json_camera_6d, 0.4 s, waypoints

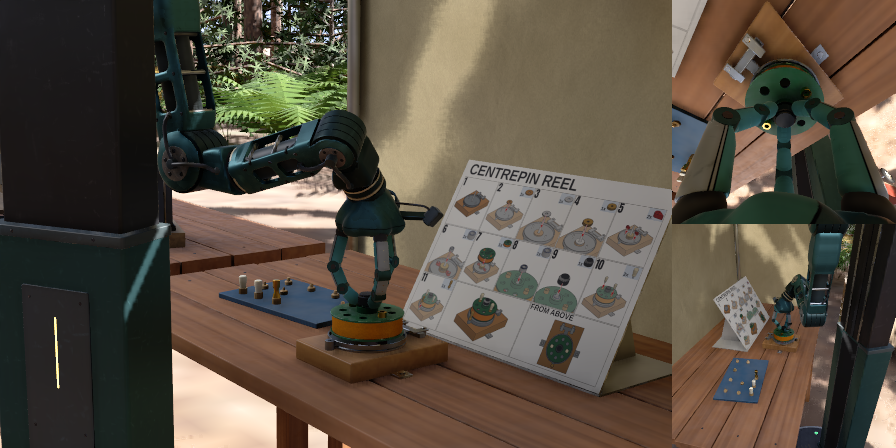R 48 103 1500, -1 98 18, -64 14 -75, 22, tips 0 -17 152, 17 10 152, -18 10 152. Base. Camera 477, 1 -98 -18
{"arm": {"position": [0.048, 0.103, 1.500], "rotation": [0.765, 0.123, -0.632, -0.644, 0.135, -0.753], "gripper": 0.022, "thumb": [0.000, -0.017, 0.152], "index": [0.017, 0.010, 0.152], "middle": [-0.018, 0.010, 0.152]}, "base": [0.000, 0.000, 0.000]}

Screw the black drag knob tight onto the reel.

{"arm": {"position": [0.048, 0.103, 1.500], "rotation": [0.286, 0.180, -0.941, -0.958, 0.044, -0.283], "gripper": 0.007, "thumb": [0.000, -0.005, 0.146], "index": [-0.001, 0.000, 0.142], "middle": [0.000, 0.000, 0.143]}, "base": [0.000, 0.000, 0.000]}
